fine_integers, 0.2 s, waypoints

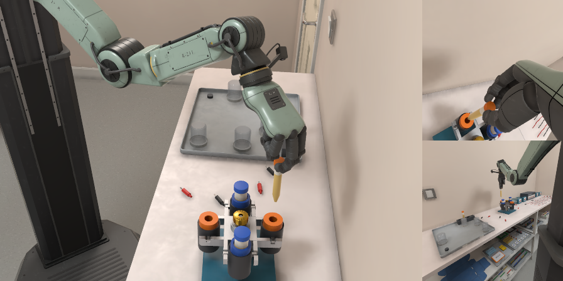R 766 292 298, -1 0 -100, 100 -1 -1, 13, tips 19 38 148, 31 71 149, 8 70 150, -13 52 68. Base. Camera 1317 -233 883, -68 44 -58, 54 84 0
76591,29206,29843,-22293,-22046,88,1316,1940,3842,14833,3091,7125,14946,782,7010,14961,-1338,5225,6756,0,0,0

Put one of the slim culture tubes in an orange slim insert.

77296,28428,29968,-22523,-21952,42,52,2040,4741,14585,3013,6699,14793,753,6442,14749,-1337,5167,6746,-2,-1,0
